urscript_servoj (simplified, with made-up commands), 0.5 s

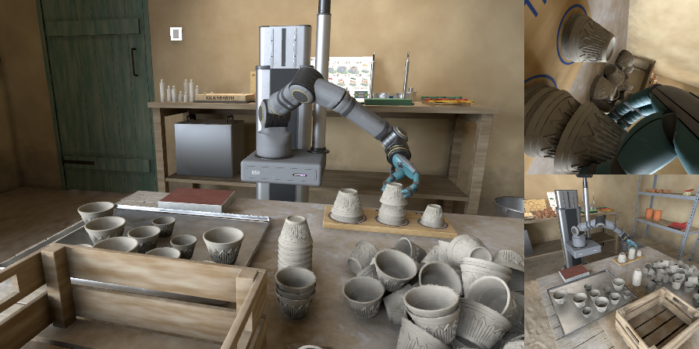R joints -27 63 54 94 56 -83 -124, 416 396 100, 67 -51 -54, 62 79 2, 48, tips 13 6 105, 18 68 105, 3 65 105. Torso joints 243. Base. Camera 1384 247 379, -95 -21 -25, -22 98 0
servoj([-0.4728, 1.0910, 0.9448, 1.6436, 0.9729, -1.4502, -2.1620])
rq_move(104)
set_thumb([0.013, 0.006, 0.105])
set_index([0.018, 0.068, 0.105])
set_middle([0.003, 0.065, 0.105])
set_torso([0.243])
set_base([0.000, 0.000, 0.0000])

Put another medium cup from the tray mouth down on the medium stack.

servoj([-0.4884, 1.1285, 0.9158, 1.6312, 0.9489, -1.4397, -2.1283])
rq_move(134)
set_thumb([0.013, 0.010, 0.105])
set_index([0.018, 0.065, 0.105])
set_middle([0.003, 0.063, 0.105])
set_base([0.000, 0.000, 0.0001])
